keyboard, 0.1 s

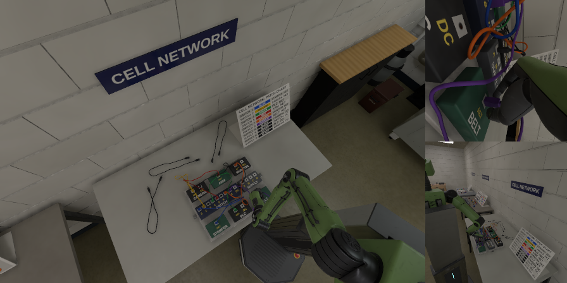R 309 1203 219, 59 68 44, -58 -2 81, 10, tips 15 29 124, 15 64 125, 6 44 73, -10 40 66. Base. Camera 2116, 2 91 42, 100 -2 0

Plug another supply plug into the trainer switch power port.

> a4 r6 s3 j1
